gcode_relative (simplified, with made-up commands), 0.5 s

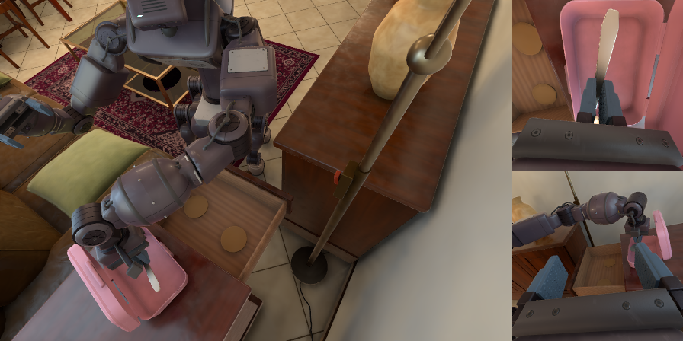R 692 -222 455, 23 97 0, 97 -23 -8, 94. L 920 83 252, 16 20 -97, 73 -68 -1, 9. Camera 981 446 892, -48 -16 -86, -19 98 -8

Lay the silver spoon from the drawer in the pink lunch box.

T1 G91 G1 X0.0 Y-0.4 Z0.0
T2 G91 G1 X1.5 Y-0.4 Z0.3 A-0.3 B-0.2 C-0.2 S0.0
